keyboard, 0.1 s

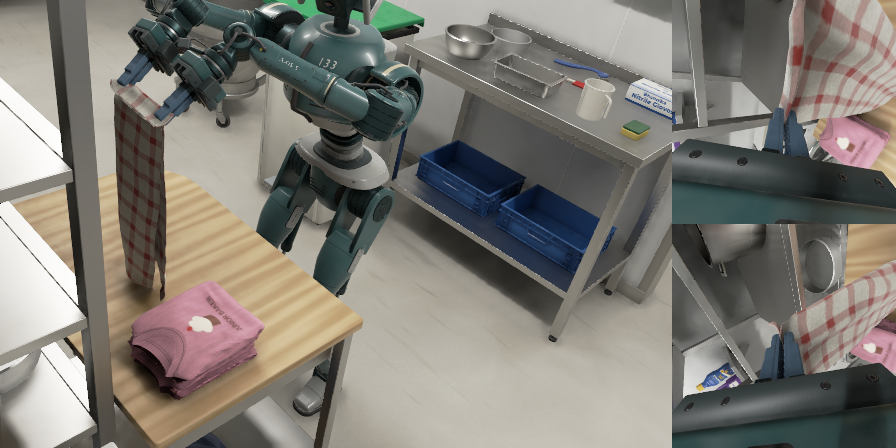R -330 617 1259, -47 55 -69, 40 83 38, 4. L -238 631 1164, -60 57 -56, 41 82 40, 4. Base. Camera 1892, 8 58 81, 99 -14 0

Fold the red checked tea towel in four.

R> a1 s1 L> a1 s1 x3
